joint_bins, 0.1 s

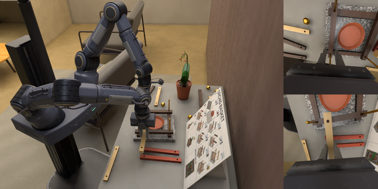R joints -8 65 31 76 -53 65 -55, 522 25 116, 0 0 -100, 93 37 0, 19. L joints -9 34 -18 115 -20 31 37, 410 242 108, 0 1 -100, 43 -90 -1, 27. Torso joints 572. Base. Camera 955 -640 937, -44 68 -59, 86 50 -6

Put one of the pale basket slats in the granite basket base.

122 129 129 124 130 131 130 0 128 121 130 127 127 135 122 62 128 128 128 128
